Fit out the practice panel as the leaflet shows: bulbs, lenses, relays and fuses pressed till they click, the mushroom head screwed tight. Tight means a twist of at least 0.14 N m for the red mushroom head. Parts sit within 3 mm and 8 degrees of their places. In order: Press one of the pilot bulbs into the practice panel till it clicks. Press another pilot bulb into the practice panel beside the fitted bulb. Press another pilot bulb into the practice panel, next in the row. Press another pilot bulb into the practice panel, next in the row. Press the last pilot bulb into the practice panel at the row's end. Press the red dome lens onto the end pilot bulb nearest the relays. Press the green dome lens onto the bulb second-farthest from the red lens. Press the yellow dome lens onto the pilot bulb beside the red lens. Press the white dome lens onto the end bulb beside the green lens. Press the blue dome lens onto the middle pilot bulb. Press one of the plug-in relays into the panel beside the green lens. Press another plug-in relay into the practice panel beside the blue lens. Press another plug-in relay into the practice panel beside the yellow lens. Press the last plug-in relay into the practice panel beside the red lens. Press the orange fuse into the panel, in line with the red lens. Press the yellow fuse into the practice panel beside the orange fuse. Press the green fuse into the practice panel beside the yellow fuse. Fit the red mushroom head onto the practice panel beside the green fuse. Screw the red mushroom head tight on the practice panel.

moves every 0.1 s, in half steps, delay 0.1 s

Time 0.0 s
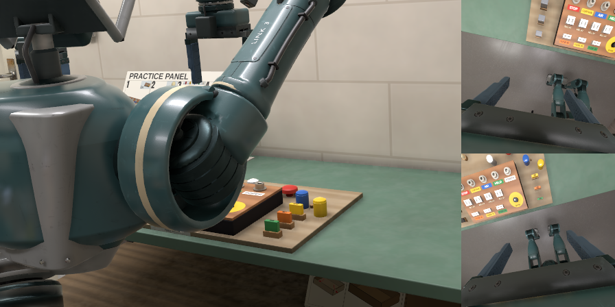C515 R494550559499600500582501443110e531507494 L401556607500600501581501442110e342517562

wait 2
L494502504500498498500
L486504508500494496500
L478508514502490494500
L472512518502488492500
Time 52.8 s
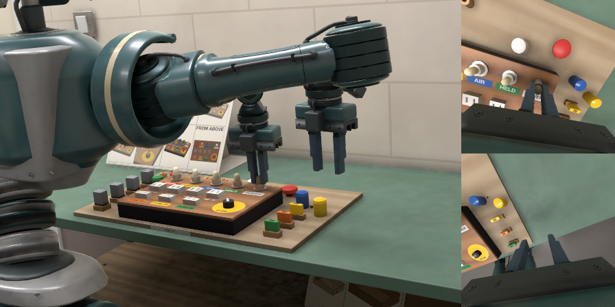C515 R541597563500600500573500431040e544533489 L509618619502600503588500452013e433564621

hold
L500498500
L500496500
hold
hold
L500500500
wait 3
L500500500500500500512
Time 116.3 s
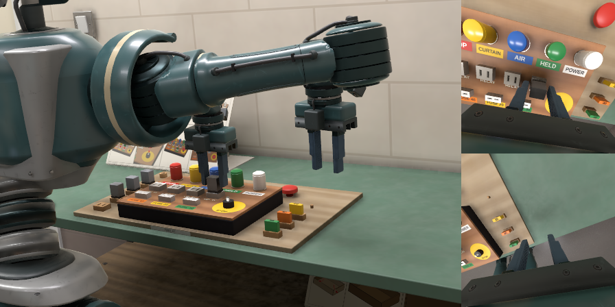C515 R541597564499600501572501431038e544533489 L484614613500600500584500445038e413569636

L500444500
L494446504e500458514
L478464512e480460524
L458488525e458482529
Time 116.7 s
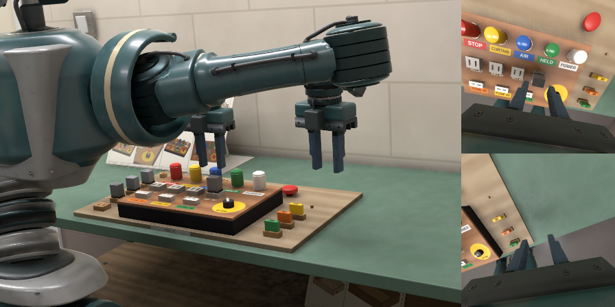C515 R541596564499600501572501431038e544533489 L483603614500600500584500445038e414563638

L437504539
L421512547
L415516549
L413518551
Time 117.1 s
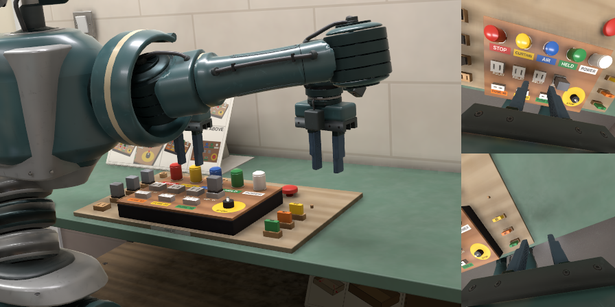C515 R541597564499600501572501431038e544533489 L468604622501600500584500445038e401562644

L413522551
L413524551
L413524551
L415524549e404492501
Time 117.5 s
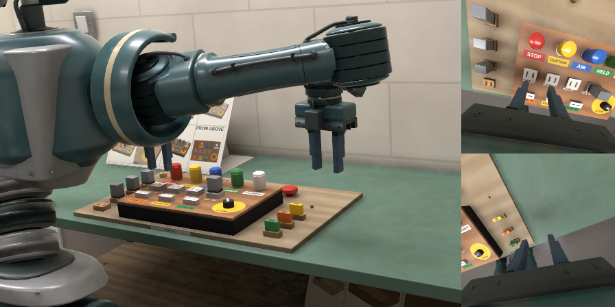C515 R541596564499600501572501431038e544533489 L450609633501600500584499445038e379564648

L415526549
L417526549
L419526549
L431524543
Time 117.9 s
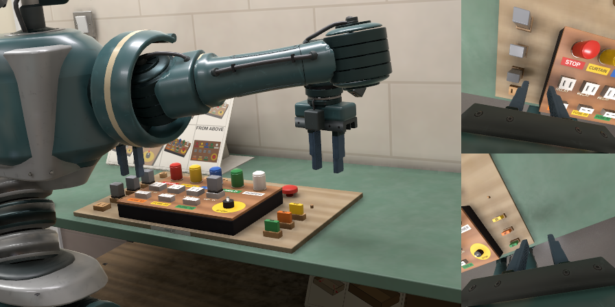C515 R541596564499600501572501431038e544534489 L431614644501600500584500445038e359563647

L448520531
L468512518
L486506508
L496502502
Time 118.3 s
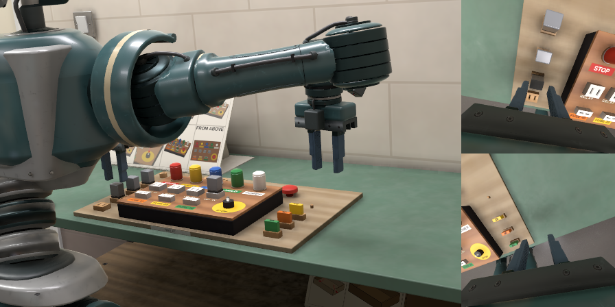C515 R541596564499600501572501431038e544534489 L422618649500600500584500445038e347561644

hold
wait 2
L500500500498500500500
hold
hold
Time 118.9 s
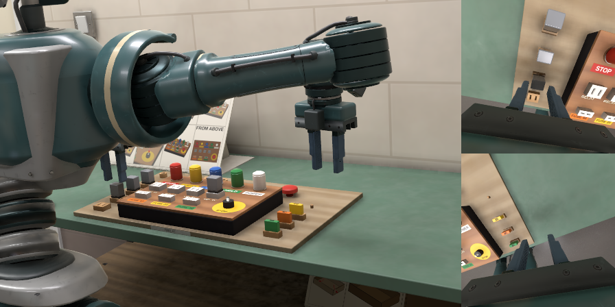C515 R541597564499600501572501431038e544534489 L421618649500600500584500445038e347561644

L500512502
L500524502
L500530502
L500530502
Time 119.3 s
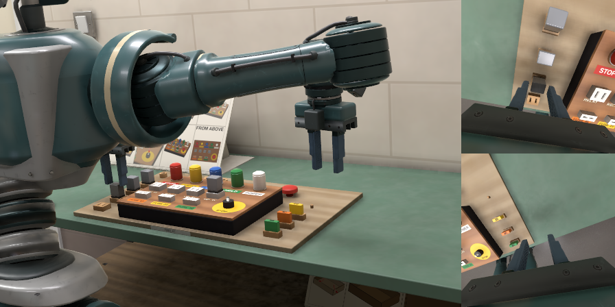C515 R541597564499600501572501431038e544534489 L421621650500600499584500445038e347562644

L500522500
L502510500
hold
L500502500
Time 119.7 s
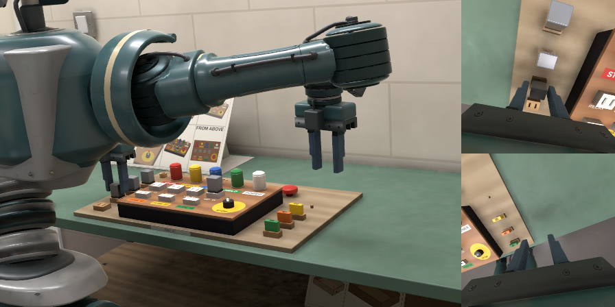C515 R541596564499600501572501431038e544534489 L422625650500600499584500445038e347564643

L500500500500500500493
L498500500
L500500500500500500493
L500500500500500500493
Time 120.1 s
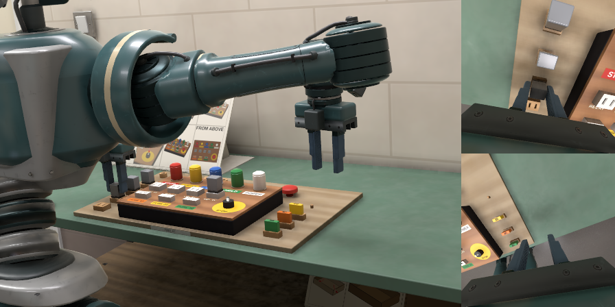C515 R541597564499600501572501431038e544534489 L421625650500600500584500445028e347564643

L500500500500500500493
hold
L500498500500500500493
L500482500
L502464500
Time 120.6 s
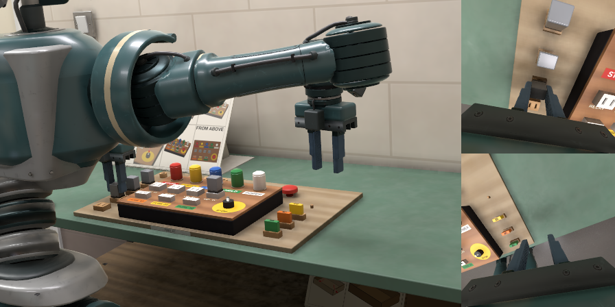C515 R541597564499600501572501431038e544534489 L421625650500600499584500445027e347564643

L504448498
L510440494
L532444482e532482516
L556458467
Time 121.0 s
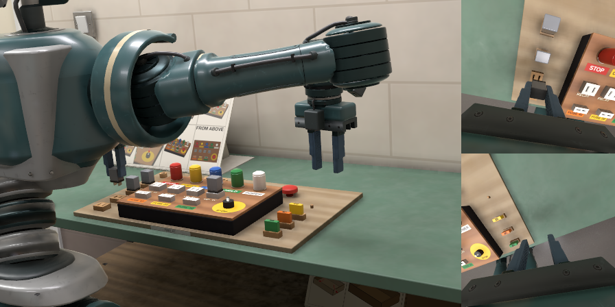C515 R541596564499600501572501431038e544534489 L423613649500600500584499445027e348561644

L575472457
L587484451
L593492449
L593498447
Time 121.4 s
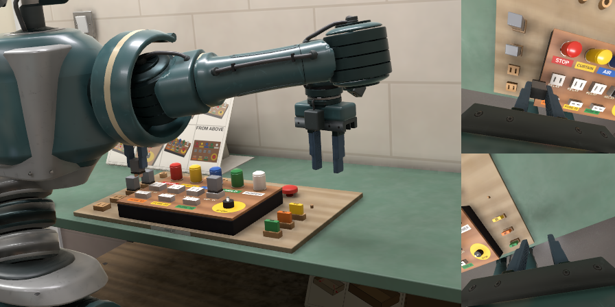C515 R541597564499600501572501431038e544533489 L440608639500600499584500445027e363561648

L591504447
L591508447e600504491
L589510449
L583508453
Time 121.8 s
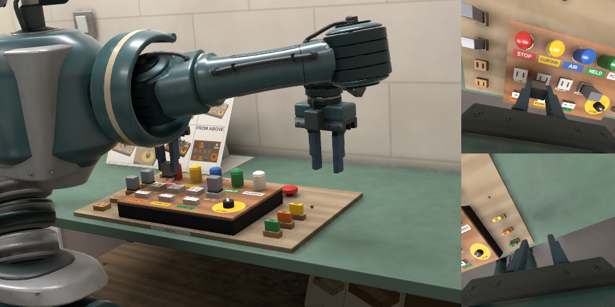C515 R541597564499600501572501431038e544533489 L460609628500600499584500445027e385564648

L562508465
L540506477
L520504490
L506502496
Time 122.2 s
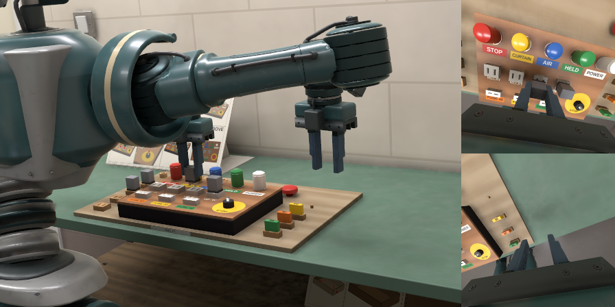C515 R541596564499600501572501431038e544534489 L472611621500600499584500445027e400565644

hold
hold
L500500500
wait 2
L500502500
L500506498
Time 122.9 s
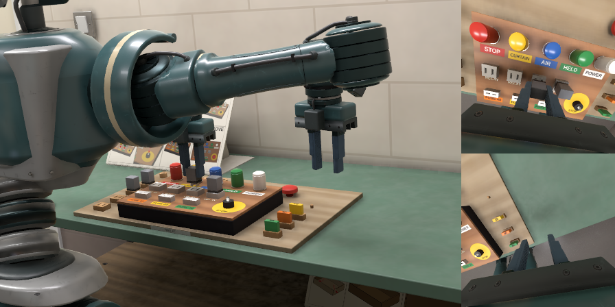C515 R541597564499600501572501431038e544534489 L472611621500600499584499445027e401565643

L500508498
L500510500502500500500
L500512500
L500512500
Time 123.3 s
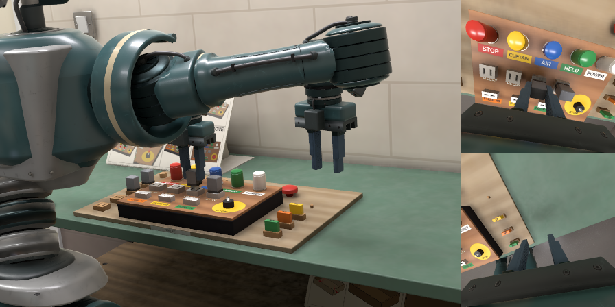C515 R541597564499600501572501431038e544534489 L472612621500600500584500445027e401566643

L500512500
L500516500
L500518500
L500522500
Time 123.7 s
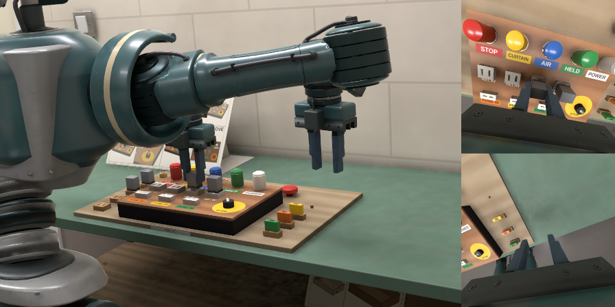C515 R541596564499600501572501431038e544533489 L472614621500600500584500445027e401566643

L500524500
L500528500
L500528500
L500530500
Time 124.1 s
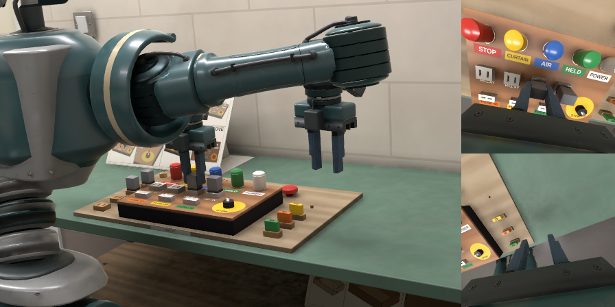C515 R541596564499600501572501431038e544534489 L472615621500600500584500445027e401567643

L502502502
L500500500
hold
hold
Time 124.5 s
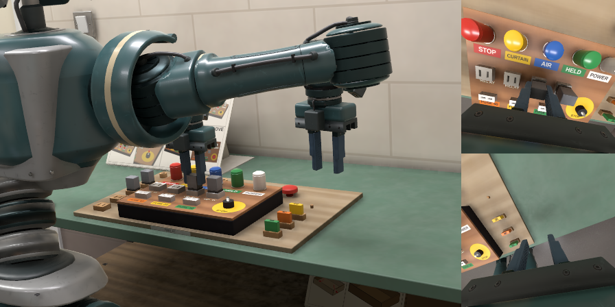C515 R541597564499600501572501431038e544534489 L472615621500600500584500445027e401567643

R500500500
hold
hold
hold
L500496500
hold
hold
L500500500
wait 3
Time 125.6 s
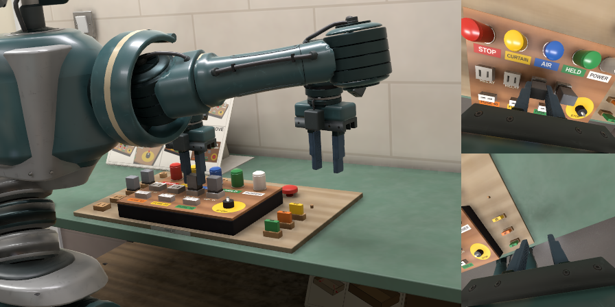C515 R541597564499600501572501431038e544534489 L472615621500600500584500445027e401567643

hold
L500500500500500500511
hold
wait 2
L500490500
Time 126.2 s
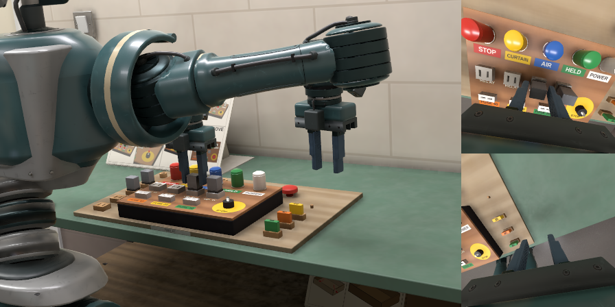C515 R541597564499600501572501431038e544534489 L472615621500600500584500445038e401567643

L500474500
L500456500
L500444498
L492448506
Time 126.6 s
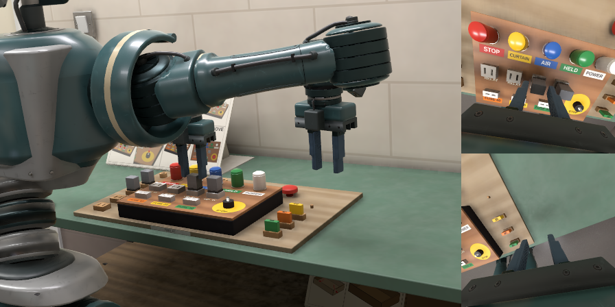C515 R541597564499600501572501431038e544534489 L472610621500600500584500445038e401565643

L480468518
L464490536
L447508551
L435518563
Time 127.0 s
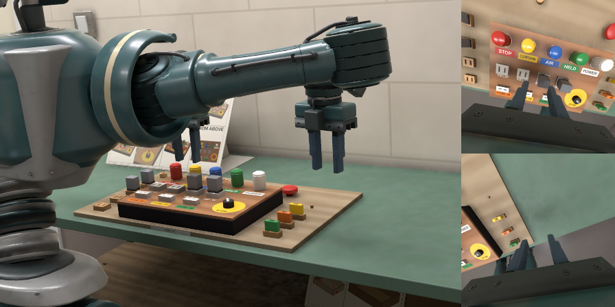C515 R541597564499600501572501431038e544534489 L469603624500600500584500445038e397562646

L431522567
L429524569
L427528569e416494507
L429528567e422492503
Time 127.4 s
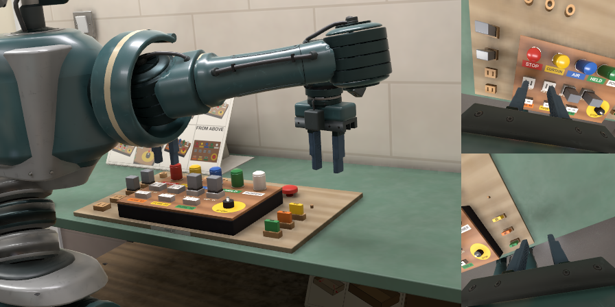C515 R541597564499600501572501431038e544534489 L453607639500600500584500445038e380563648

L429528569
L433528567
L435530563
L447526551
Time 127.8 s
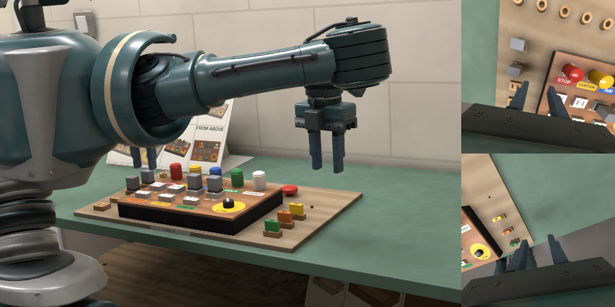C515 R541597564499600501572501431038e544534489 L438613653500600500584500445038e364562648

L460522537
L480512520
L492506508
hold
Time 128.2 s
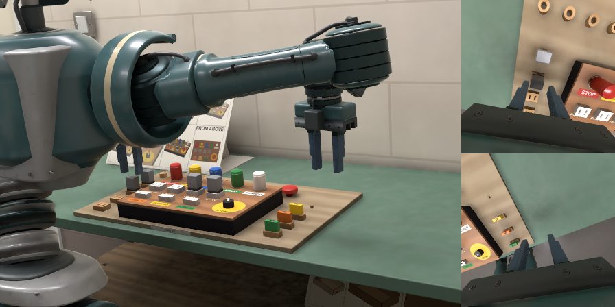C515 R541597564499600501572501431038e544534489 L430618661500600500584500445038e356563647

hold
hold
L500500500
L500500500498500500500
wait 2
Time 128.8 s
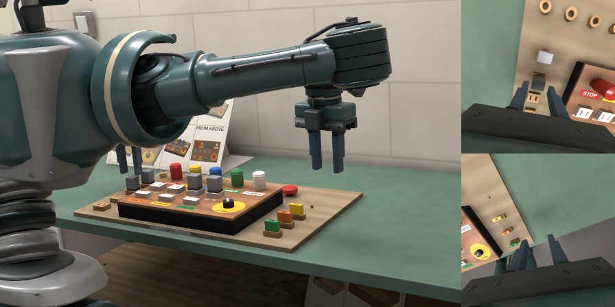C515 R541597564499600501572501431038e544534489 L429618662500600500584500445038e356563647

hold
L500512500
L500524500
L500532502
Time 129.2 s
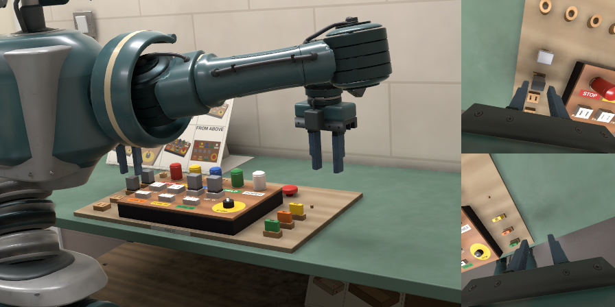C515 R541597564499600501572501431038e544534489 L429619662500600499584499445038e356563647

L500530502
L500522500
L500512500
hold
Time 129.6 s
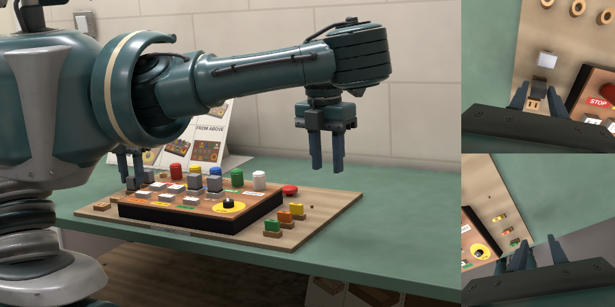C515 R541597564499600501572501431038e544534489 L429625662500600499584499445038e356565646

hold
L500500500500500500493
hold
L500500500500500500493
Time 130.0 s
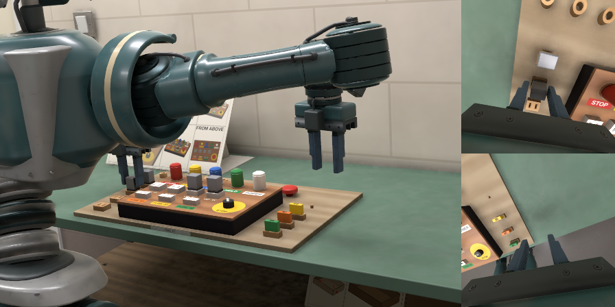C515 R541597564499600501572501431038e544534489 L429625662500600499584499445033e356566646

hold
L500500500500500500493
hold
L500496500500500500493
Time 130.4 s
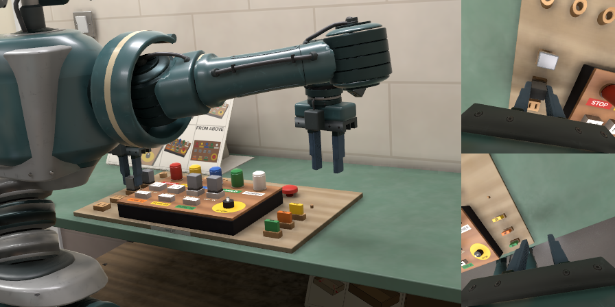C515 R541597564499600501572501431038e544534489 L429625662500600499584499445027e357566646

L500482500
L500466500
L502452498
L508448492
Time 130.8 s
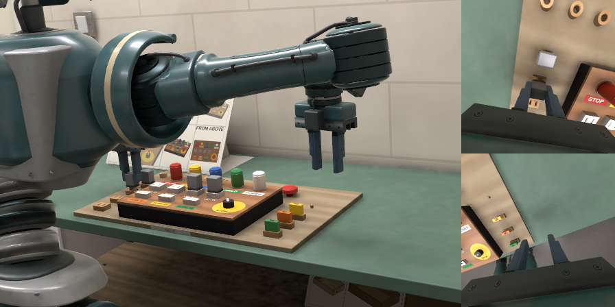C515 R541597564499600501572501431038e544534489 L429622662500600499584499445027e356564646

L524454476
L541464455e536490510
L557474437e552498509
L567484427e564506507
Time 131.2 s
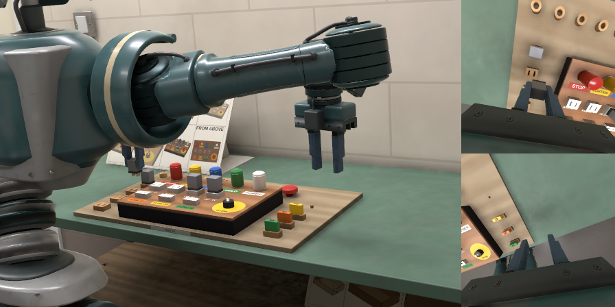C515 R541596564499600501572501431038e544534489 L434612657500600499584499445027e360562648

L571492423e574508505
L571496425
L569500425
L565504429
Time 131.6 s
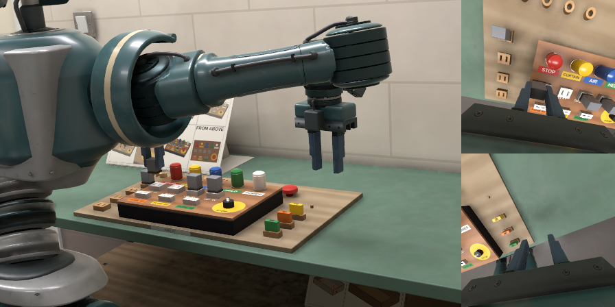C515 R541597564499600501572501431038e544534489 L449610641500600499584500445027e375563649

L547506447
L530506468
L514504484
L506502494
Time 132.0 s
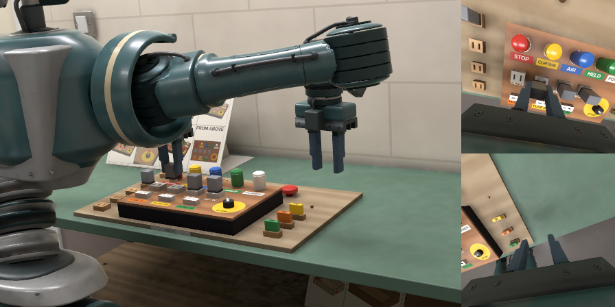C515 R541597564499600501572501431038e544534489 L459610630500600499584500445027e387565647

L502500498
hold
L500500500
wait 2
L500502500
L500506500
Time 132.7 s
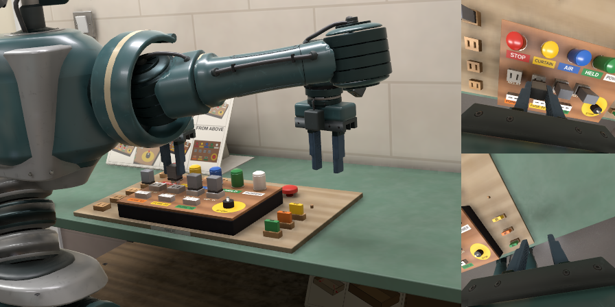C515 R541597564499600501572501431038e544534489 L460611629500600499584499445027e388566647

L500508498
L500510498
L500512500
L500512502
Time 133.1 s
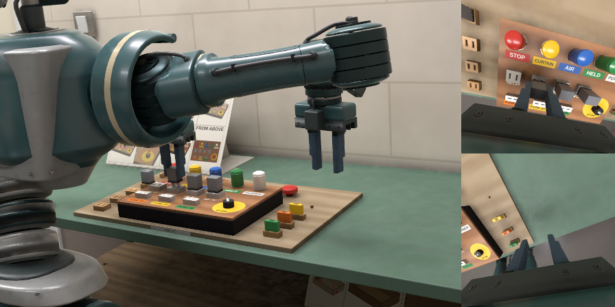C515 R541597564499600501572501431038e544534489 L460612629500600499584499445027e388567646

L500512500
L500514500
L500518500
L500520500500500500500
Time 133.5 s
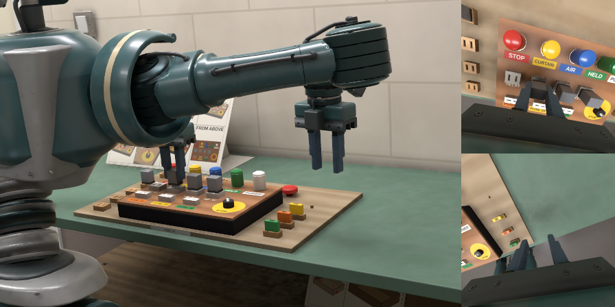C515 R541596564499600501572501431038e544534489 L460614629500600499584499445027e388567646

L500524498
L498528498
L498532498
L500500500500500500500
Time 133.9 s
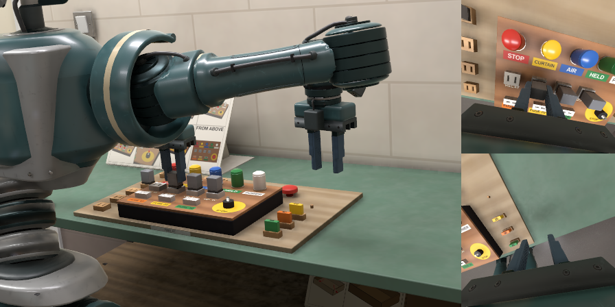C515 R541597564499600501572501431038e544534489 L460615629501600500584499445027e388568646

hold
hold
L500500500500500500500
hold
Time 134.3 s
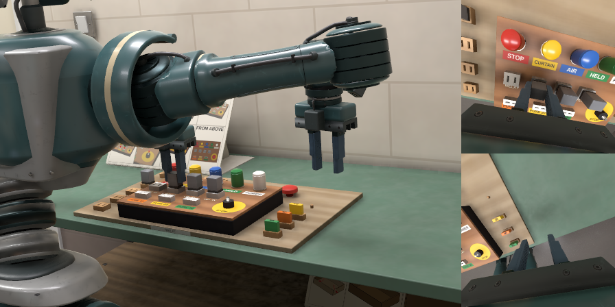C515 R541597564499600501572501431038e544534489 L460615629500600500584500445027e388568646

hold
L500498500
L500496500
hold
hold
L500500500
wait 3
L500500500500500500511
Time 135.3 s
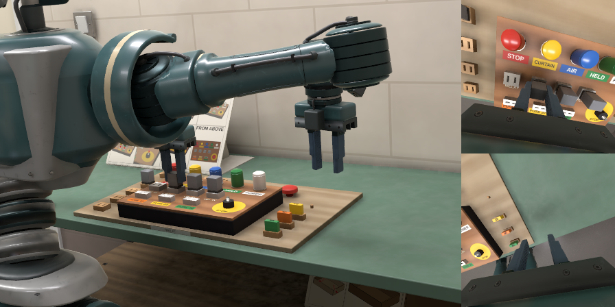C515 R541597564499600501572501431038e544534489 L460615629500600500584500445027e388568646

hold
hold
hold
L500494500
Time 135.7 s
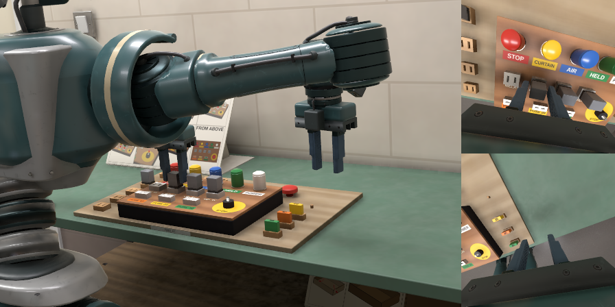C515 R541597564499600501572501431038e544534489 L460615629500600500584500445038e388568646

L500476500
L500458498
L500446498
L496448508
